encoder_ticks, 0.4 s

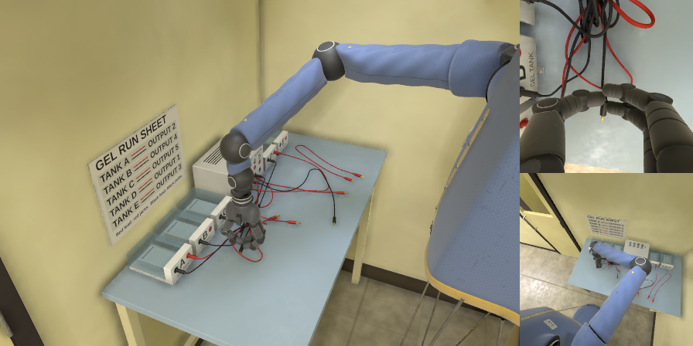R joints 81 19 -108 94 -70 -10 -31, 712 -3 57, 0 0 -100, -96 -27 0, 0, tips 0 -13 160, 15 3 160, -15 10 160. Torso joints 907. Base. Camera 136 843 1016, 43 -71 -55, -86 -51 -2
2973,2267,820,3120,1254,1935,1694,0,0,-13,160,15,3,160,-15,10,160,907,0,0,2048

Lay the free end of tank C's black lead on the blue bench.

2971,2258,821,3116,1253,1935,1698,0,0,-3,154,15,-4,156,-15,2,156,907,0,0,2048
